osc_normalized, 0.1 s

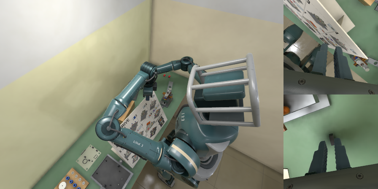R 532 -154 40, 0 0 -100, 37 -93 0, 15. L 345 49 331, 0 0 -100, 62 -79 0, 14. Base. Camera 66 405 958, 40 -44 -80, -75 -66 -1

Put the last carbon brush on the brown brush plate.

[0.002, -0.004, -0.023, 0.000, 0.000, 0.000, 0.73, 0.000, 0.000, 0.000, 0.000, 0.000, 0.000, 0.75, 0.000, 0.000, 0.000]
